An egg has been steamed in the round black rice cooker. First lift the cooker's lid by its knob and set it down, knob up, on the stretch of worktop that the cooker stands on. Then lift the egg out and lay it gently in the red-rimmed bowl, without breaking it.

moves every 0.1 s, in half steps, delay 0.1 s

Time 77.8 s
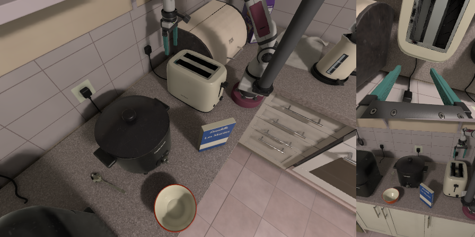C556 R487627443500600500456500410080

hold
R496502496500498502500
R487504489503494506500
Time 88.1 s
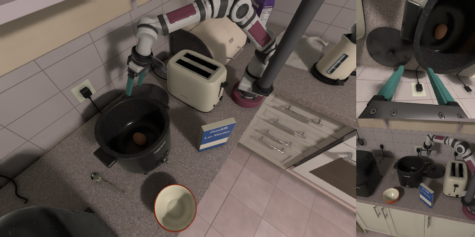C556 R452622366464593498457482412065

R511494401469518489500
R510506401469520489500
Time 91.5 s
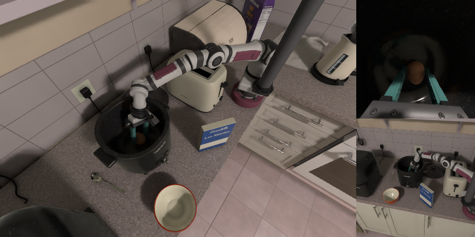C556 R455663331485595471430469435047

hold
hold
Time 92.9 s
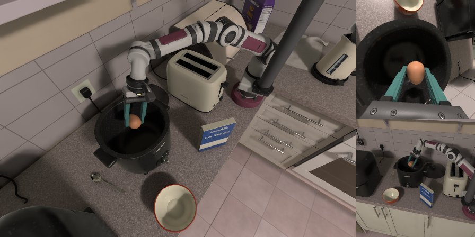C556 R457628331477592467417464457047

R538464430487532487500
R543484422487530485500
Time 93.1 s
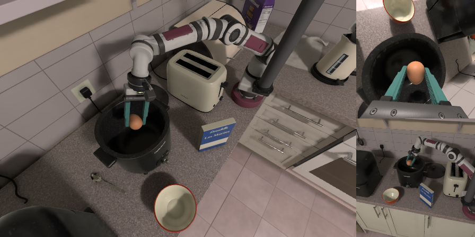C556 R461622325477591465412466468047

R545496416485528485500
R547502414485528485500
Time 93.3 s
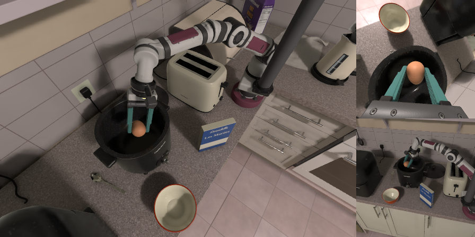C556 R465621317478590463407469480047

R545502414483528487500
R545502416483528487500
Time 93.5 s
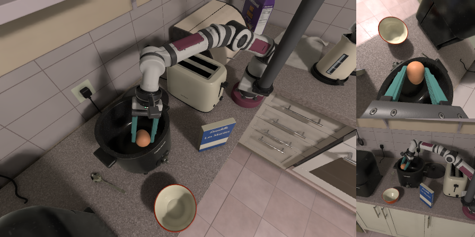C556 R470622308479590461404473491047

R545506416481526490500
R543512416481526490500
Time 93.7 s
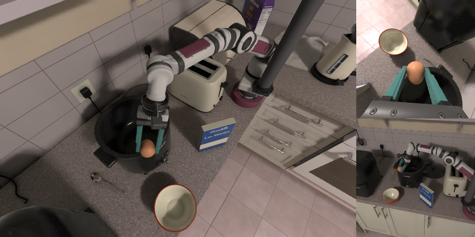C556 R475622299478588458403477502047

R543522416483526489500
R541538418485526489500
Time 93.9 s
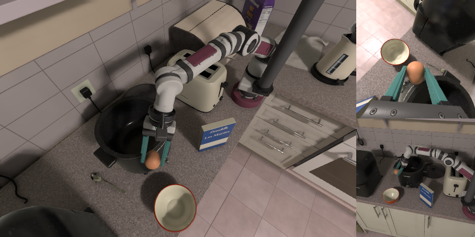C556 R479623290477586454403481513047

R539556422485524491500
R538572428487522489500
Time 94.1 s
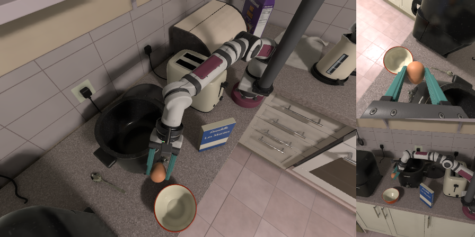C556 R484628282476585452404486523047

R533584437489520489500
R527592445491518489500
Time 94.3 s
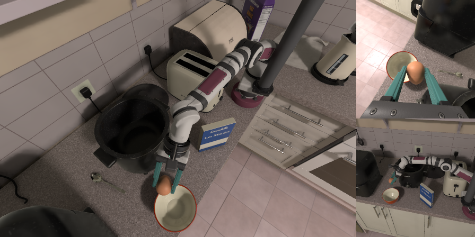C556 R488636275476584451405491531047

R524588454493514491500
R521578460495512492500
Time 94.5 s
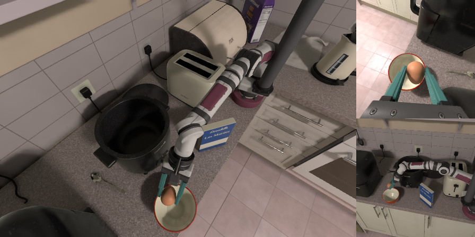C556 R491645269476583450407495537047

R514558471495508494500
R508538481496506496500
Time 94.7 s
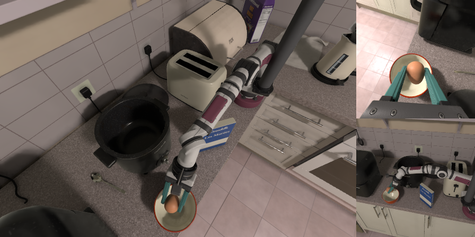C556 R493653265476583450409498540047

R503518492
hold
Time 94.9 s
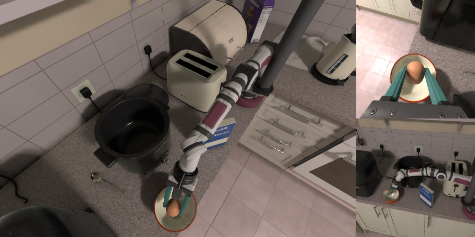C556 R494656264476583449409500542047

R500502500
hold
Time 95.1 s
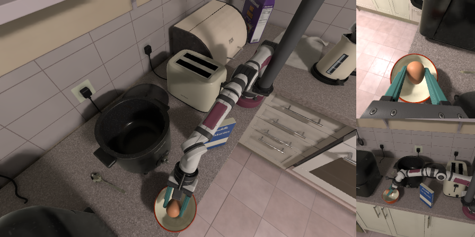C556 R494656264476583449409500542047

R500502500
R500510502
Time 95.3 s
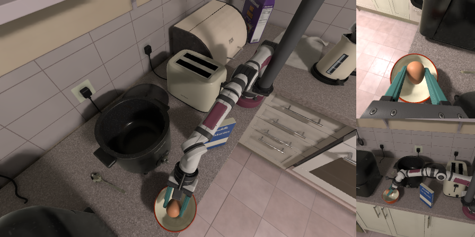C556 R494656264476583449409500542047

R502524502
R504542502
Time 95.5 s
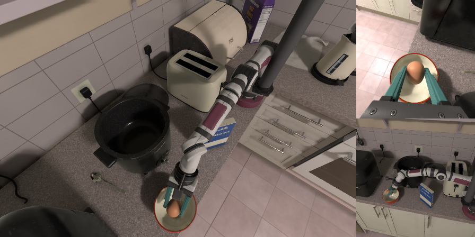C556 R494658264476583449409500542047

R506554503
R504558504
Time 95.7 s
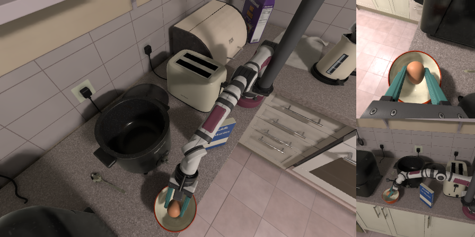C556 R494661264476583449409500542047

R502554502
R502542500
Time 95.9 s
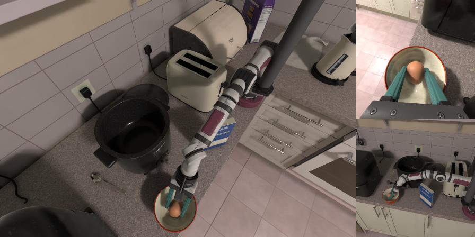C556 R495669264477583449409500542047

R500528500
R500518500
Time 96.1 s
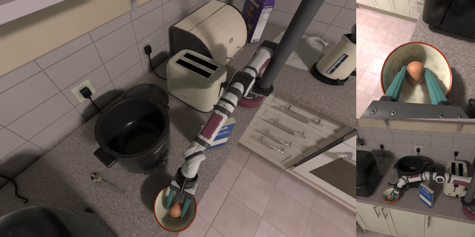C556 R495673264476583449409500542047

R500514500
R500508500
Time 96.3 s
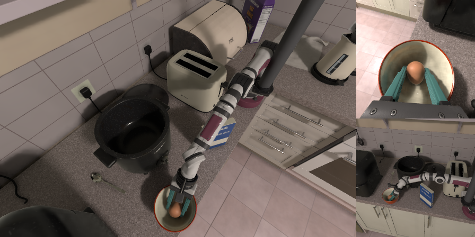C556 R495675264476583449409500542047

hold
hold
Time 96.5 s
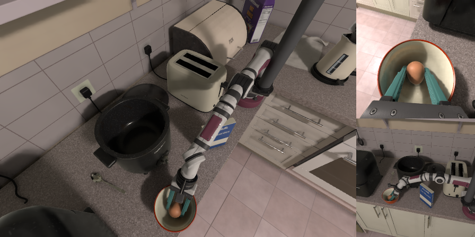C556 R495675264476583449409500542047

R500500500
hold
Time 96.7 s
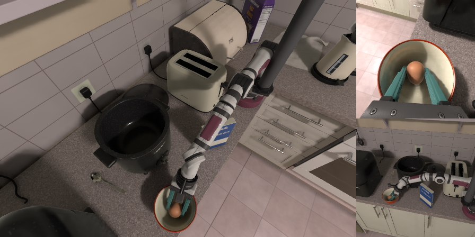C556 R495675264476583449409500542047

hold
hold
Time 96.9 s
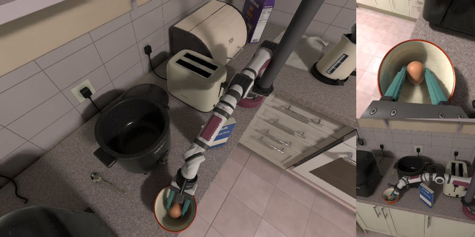C556 R495675264476583449409500542047

R500500500500500500509
hold
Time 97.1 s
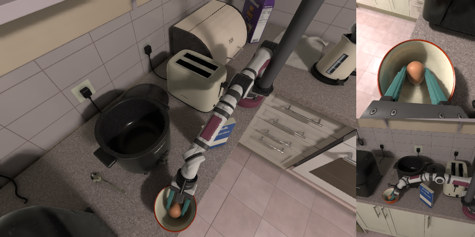C556 R495675264476583449409500542047

hold
hold
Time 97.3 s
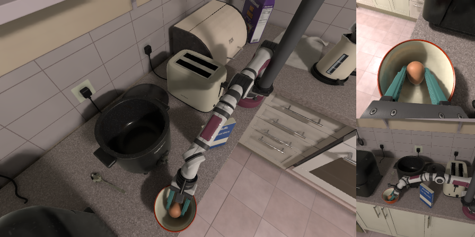C556 R495675264476583449409500542053

hold
hold
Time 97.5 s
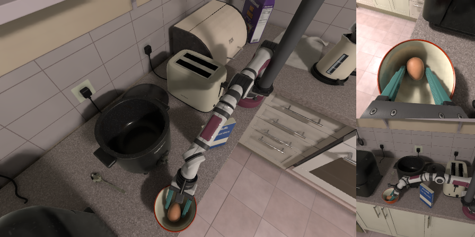C556 R495675264476583449409500542056

R500496500
R500486500
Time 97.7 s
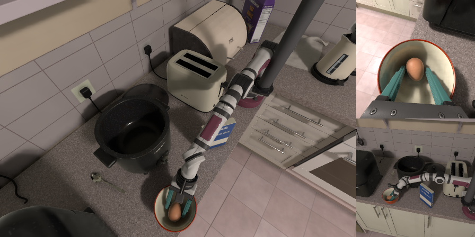C556 R495675264476583449409500542056

R500474500500500500503
R500458500
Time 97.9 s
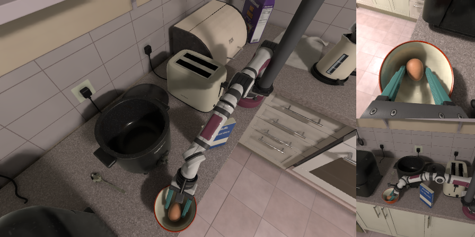C556 R495673264476583449409500542056

R500442500500500500512
R500426502
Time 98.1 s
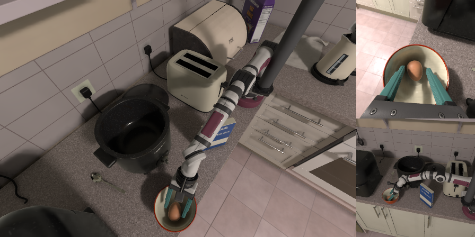C556 R495668264476583449409500542065

R500420500500500500509
R500422500
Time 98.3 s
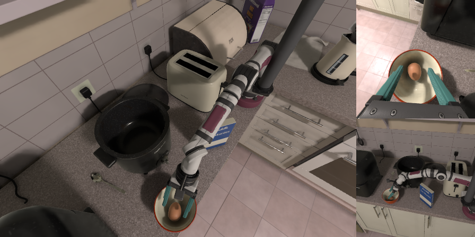C556 R495660264476583449409500542074

R500434500500500500504
R500450500
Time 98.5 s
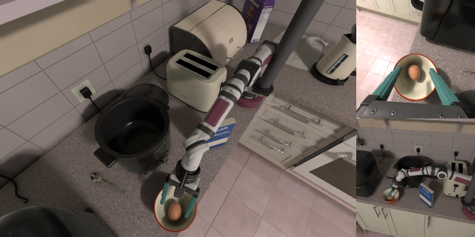C556 R495652264476583449409500542080

R500472500
R500486500
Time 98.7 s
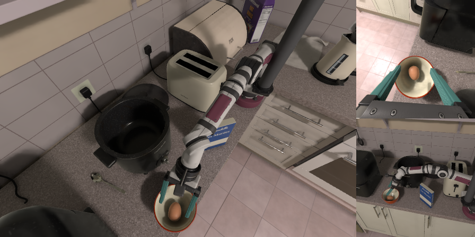C556 R495648264476583449409500542080

hold
R500500500
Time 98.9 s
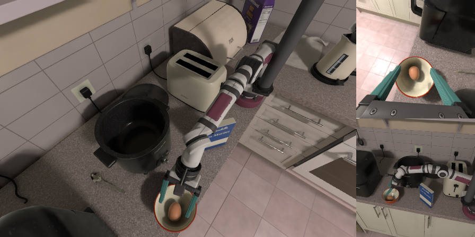C556 R495647264476583449409500542080

hold
hold
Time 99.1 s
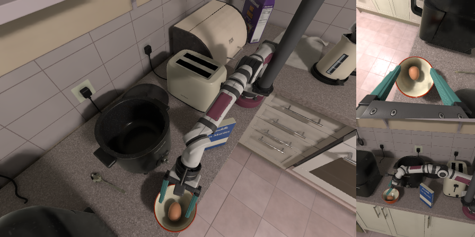C556 R495647264476583449409500542080

hold
hold
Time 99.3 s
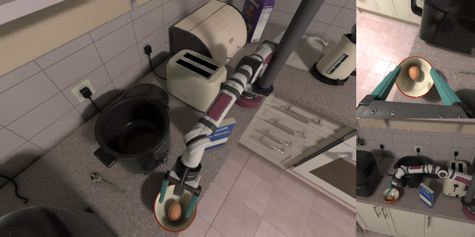C556 R495647264476583449409500542080

hold
hold
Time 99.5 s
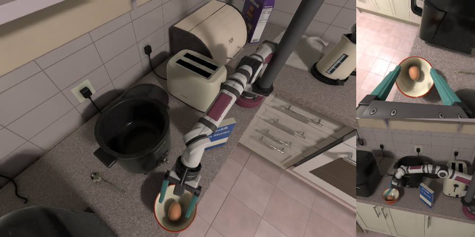C556 R495647264476583449409500542080

hold
hold
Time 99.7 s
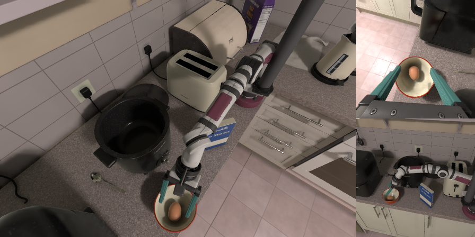C556 R495647264476583449409500542080

hold
hold
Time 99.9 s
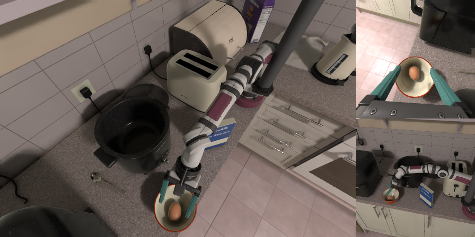C556 R495647264476583449409500542080

hold
hold
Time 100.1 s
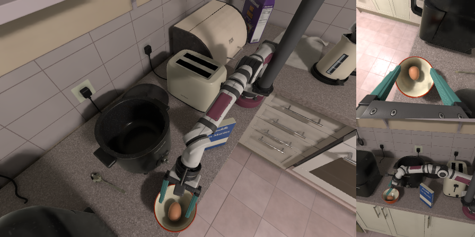C556 R495647264476583449409500542080

hold
hold
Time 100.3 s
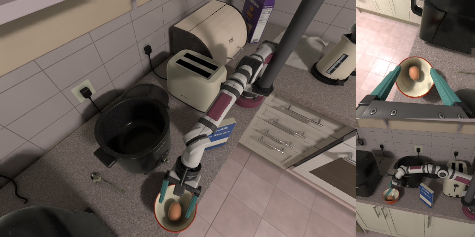C556 R495647264476583449409500542080

done
